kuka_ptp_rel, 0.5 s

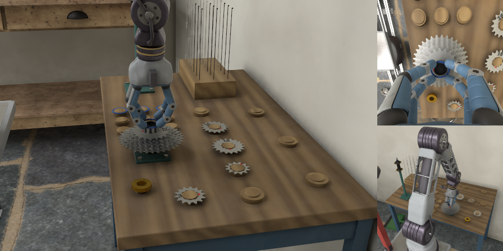R joints 3 23 128 11 30 -10, 727 2 95, -1 9 -100, 100 -3 -1, 16, tips 19 -14 146, 18 17 147, -18 18 146, -18 -18 147. Torso joints 320. Base. Camera 599 -937 519, 20 88 -42, 98 -22 1

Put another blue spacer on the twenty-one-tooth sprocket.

PTP_REL {A1 -0.89, A2 0.05, A3 0.07, A4 -1.78, A5 -0.75, A6 2.34}
GRIP(0.9)
